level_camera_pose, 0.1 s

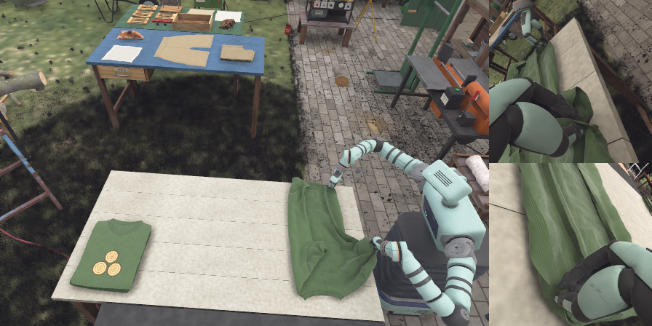R 562 1349 1099, 0 100 1, -74 1 -67, 0, tips 15 37 102, 18 46 104, 7 46 104. L 655 1282 676, 0 100 0, 25 0 -97, 0, tips 15 -41 101, 19 -48 105, 7 -46 104. Base. Camera 1372, 3 73 68, 100 -4 0
R641837525500600501426501433000t500500500i500500500m500500500 L664821419500600500525500403000t500500500i500500500m500500500 B500500500

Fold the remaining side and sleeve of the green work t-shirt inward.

Rt503532479i497476486m497488494 L668822418500600500526500404000t503473481i496526485m497511494
